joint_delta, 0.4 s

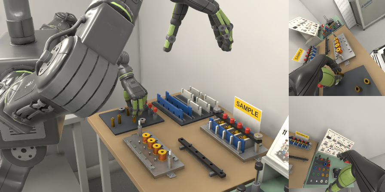R joints 132 51 -82 103 -84 101 -127, 425 -219 1334, 0 0 -100, 100 0 0, 96, tips 15 -12 123, 21 106 124, 4 106 125, -13 107 122, -28 104 102. L joints 57 91 -82 129 92 -35 -30, 316 274 918, 0 -1 -100, -51 86 -1, 5, tips 15 -36 125, 24 -56 125, 7 -56 125, -10 -41 61, -21 -40 55. Torso joints 467. Base. Camera 251 -884 1542, 8 90 -43, 99 -11 -3

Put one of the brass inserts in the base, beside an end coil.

R499500500499499499499500t500500500 L558466581543537376553495t500494498i499502500m500502499r500500500l500500500 B500500500
